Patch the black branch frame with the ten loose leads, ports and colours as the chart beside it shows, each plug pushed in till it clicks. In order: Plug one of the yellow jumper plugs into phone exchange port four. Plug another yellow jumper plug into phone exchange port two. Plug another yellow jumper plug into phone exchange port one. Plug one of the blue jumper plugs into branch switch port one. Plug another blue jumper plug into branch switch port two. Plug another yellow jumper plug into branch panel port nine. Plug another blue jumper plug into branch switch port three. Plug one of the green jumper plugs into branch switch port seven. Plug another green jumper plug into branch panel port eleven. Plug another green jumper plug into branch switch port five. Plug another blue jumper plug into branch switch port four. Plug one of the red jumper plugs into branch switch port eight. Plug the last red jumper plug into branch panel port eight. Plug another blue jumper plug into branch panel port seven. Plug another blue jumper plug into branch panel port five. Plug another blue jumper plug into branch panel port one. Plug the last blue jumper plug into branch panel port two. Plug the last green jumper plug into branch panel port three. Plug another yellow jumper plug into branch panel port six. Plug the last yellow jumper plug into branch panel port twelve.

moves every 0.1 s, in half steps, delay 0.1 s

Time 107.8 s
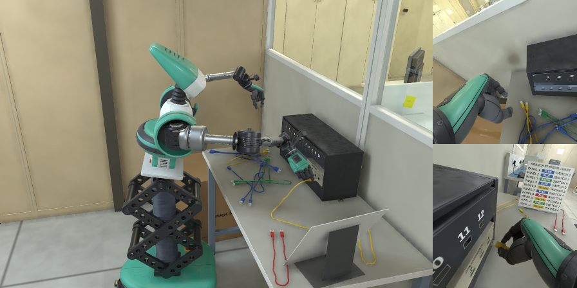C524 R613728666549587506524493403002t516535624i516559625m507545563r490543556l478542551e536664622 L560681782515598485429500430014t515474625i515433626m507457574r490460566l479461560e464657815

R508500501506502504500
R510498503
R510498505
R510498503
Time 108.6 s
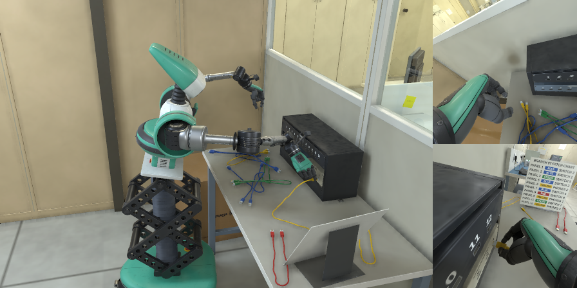C524 R616728666547588508523497403002t515535624i516559625m507545563r490543556l478542551e536665624 L560681782515598485429500430014t515474625i515433626m507457574r490460566l479461560e464657815

Rt503515495i502484495
Rt503517494i503482493
Rt504519493i504480492
R506500500t505526489i505474488
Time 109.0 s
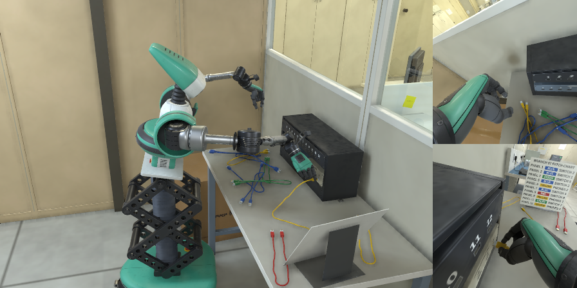C524 R616728666547588508523497403001t515536624i516559625m507545563r490543556l478542551e536665624 L560681782515598485429500430014t515474625i515433626m507457574r490460566l479461560e464657815

R514502505502504500500t505529487i505471485
R519502510506508500500i504470485
R521502512506512500500t506529487i505470485
R523502512506510500500
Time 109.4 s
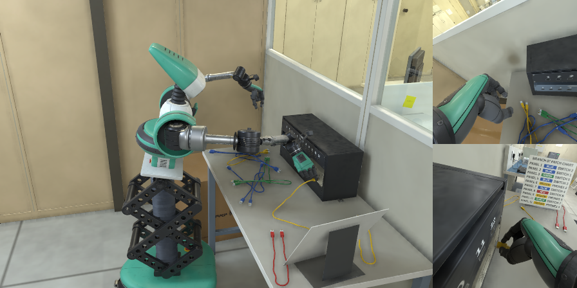C524 R617728667547588508519499402000t513537623i516559625m507545563r490543556l478542551e536666626 L559681782515598485429500430014t515474625i515433626m507457574r490460566l479461560e464657815

R525504514506508500500
R523506512506508500500t510528487i506469484
R521504510504506498500t508528487i506469485
R519504510
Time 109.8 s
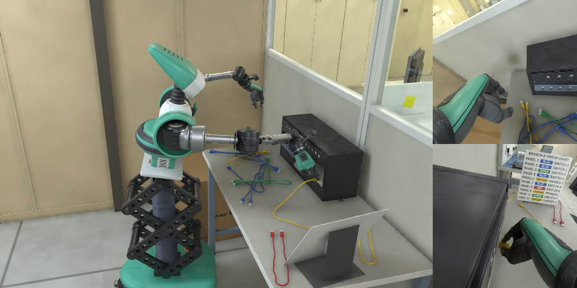C524 R619728668546588508511503401000t509539623i516560625m507545563r490543556l478542551e536667631 L559681782515598485429500430014t515474625i515433626m507457574r490460566l479461560e464657815

R519504510502500498500
hold
hold
hold
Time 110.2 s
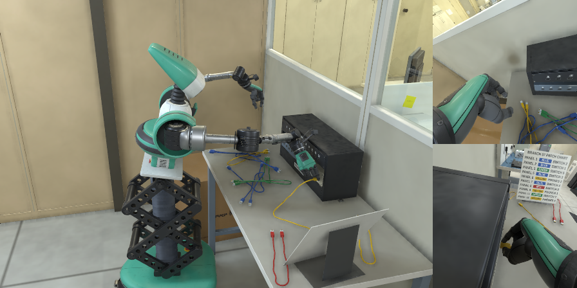C524 R620728668547588507510503401000t506540622i515561626m507545563r490543556l478542551e536668633 L559681782515598485429500430014t515474625i515433626m507457574r490460566l479461560e464657815

R506506504t508516494i504479492
R496506502t501503499i500496499
R496506502t500499500i500501500
Rt499498500i499501500
Ri500501500
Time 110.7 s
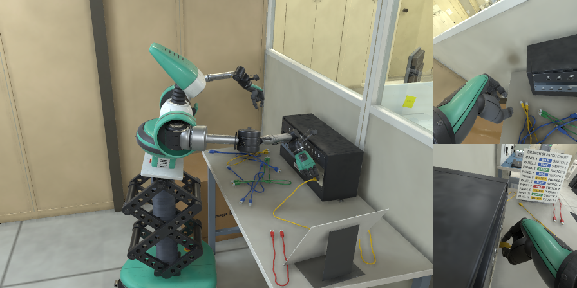C524 R620728668547588508511503401000t507539622i515563626m507545563r490543556l478542551e536667631 L560681782515598485429500430014t515474625i515433626m507457574r490460566l479461560e464657815

Rt500497500i500501499
Rt502494501i499502499m500499503r500499502l500499502
Rt505493502m500499504r500497504l500499503
Rt506494502m500497506r500498506l501498506
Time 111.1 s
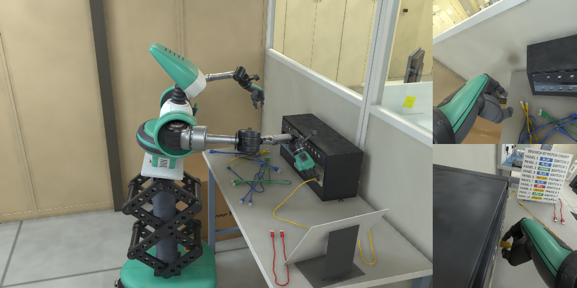C524 R619729669547588508511503401004t507536622i515566626m507545563r490543556l478541551e536667631 L560681782515598485429500430014t515474625i515433626m507457574r490460566l479461560e464657815

Rt505496502i500499500m499500507r500499504l500499504
R500500498t504498501i500498500
R502500498m500501503r500500502l500500502
Rt502499500m500500502
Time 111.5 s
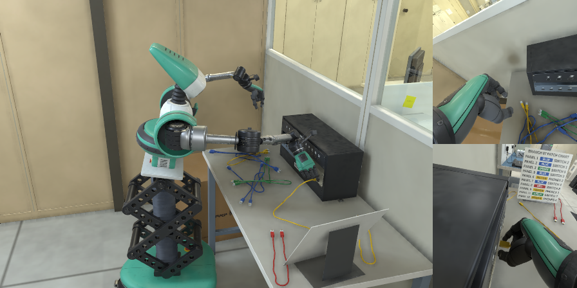C524 R619729669547588508511503401010t513529624i515567626m506543571r490540562l478540556e536667631 L560681782515598485429500430014t515474625i515433626m507457574r490460566l479461560e464657815

Rm500500502r500500502
Rm500500502r500500502l501500502
Rt503500500r500500502
R498496498t504500500i500499500
R494488498r500500501
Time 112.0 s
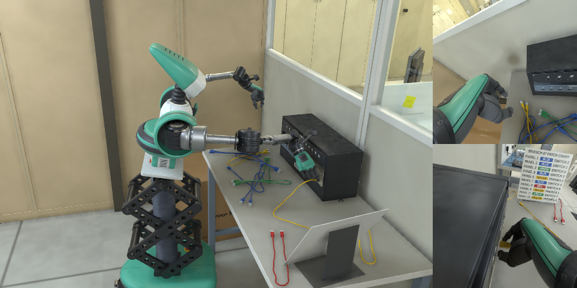C524 R620729668547588508511503401010t513529624i515565626m506543574r490540565l479539559e536667631 L560681782515598485429500430014t515474625i515433626m507457574r490460566l479461560e464657815

R490478495500498500500
R485468489500496500500t502499500
R488468473500488498500t499500500
R496476452498478498500
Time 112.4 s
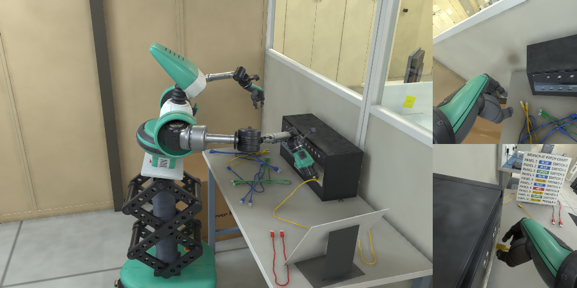C524 R617724667547588509513503401010t517529624i515565626m507543574r490540566l479539559e536665627 L560681782514598485429500430014t515474625i515433626m507457574r490460566l479461560e464657815

R510494429498464496500t498498500i500502500
R523512410500452494500
R528526398503446492500i500502500
R528530394503442492500t500499500
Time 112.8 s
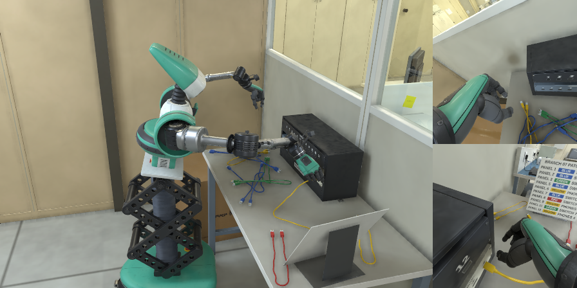C524 R621724652546586522540502408013t515527624i515566626m506543574r490540566l479539560e532661608 L560681782515598485429500430014t515474625i515433626m507457574r490460566l479461560e464657815

R524532394503440490500
R520532395503438490500
R516532403503442492500
R513526415505450492500
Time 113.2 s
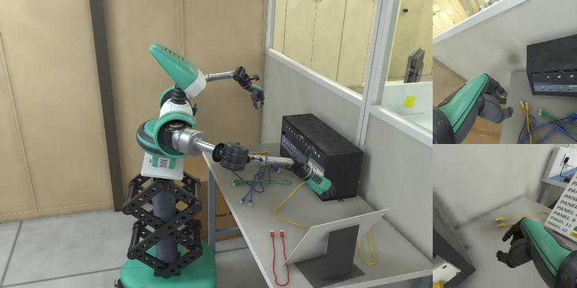C524 R625730631538583541574499433014t515526624i515567626m506543574r490540566l479539560e520664587 L560681782515598485429500430014t515474625i515433626m507457574r490460566l479461560e464657815

R507520432504460494500
R506512452504472494500
R506502472502484496500
R503500488500494498500
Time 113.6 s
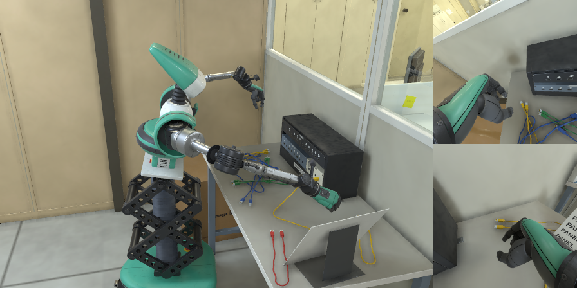C524 R627734619529580552589497454014t515526624i515567626m506543574r490540566l479539560e515664581 L560681782515598485429500430014t515474625i515433626m507457574r490460566l479461560e464657815

hold
hold
hold
B501497502
B502487507
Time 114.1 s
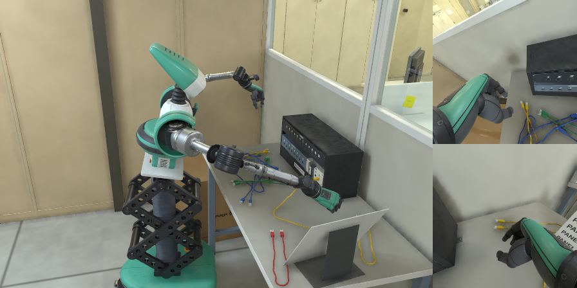C524 R627734618529580552589497455014t515526624i515567626m506543574r490540566l479539560e515664581 L560681782515598485429500430014t515474625i515433626m507457574r490460566l479461560e464657815

B504472515
B506458522
B509448527
B510442530
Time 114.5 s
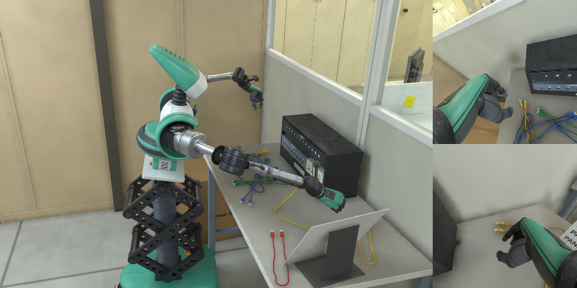C524 R632733616527580553591496459014t515526624i515567626m506543574r490540566l479539560e522664574 L558682778515598485431500427014t515474625i515433626m507457574r490460566l479461560e461657806

B511439532
B510440532
B509446529
R500498500 B507455524
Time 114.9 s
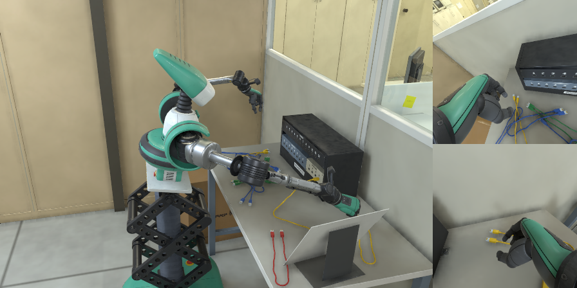C524 R644734608522580556594497467014t515526624i515567626m506543574r490540566l479539560e538664557 L557681762516598487438500421014t515474625i515433626m507457574r490460566l479461560e457657783

B505468517
B503482510
hold
hold
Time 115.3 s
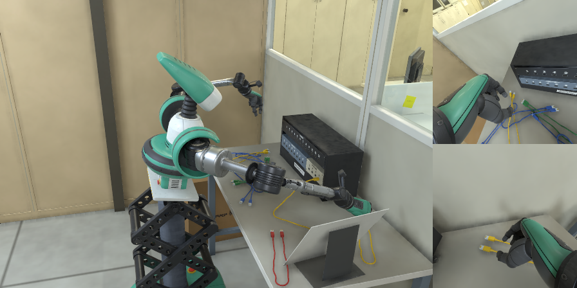C524 R652734604519580557596497472014t515526624i515567626m506543574r490540566l479539560e548664549 L556681753517598489442500418014t515474625i515433626m507457574r490460566l479461560e456657770

hold
hold
hold
hold
